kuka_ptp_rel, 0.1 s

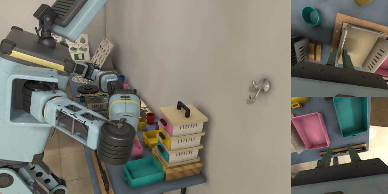R joints 100 59 -86 135 83 -90 76, 346 -231 143, -1 0 -100, 0 -100 0, 48. L joints 84 30 -81 113 67 -94 80, 397 96 59, -1 0 -100, -1 -100 0, 20. Torso joints 453. Base. Camera 97 -1061 738, 35 85 -40, 93 -36 6

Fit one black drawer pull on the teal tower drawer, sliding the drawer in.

R: PTP_REL {A1 -0.29, A2 -0.35, A3 -0.17, A4 0.38, A5 -0.41, A6 0.07, A7 0.73}
R: GRIP(48.7)
L: PTP_REL {A1 0.31, A2 0.02, A3 0.30, A4 0.24, A5 0.45, A6 -0.38, A7 0.12}
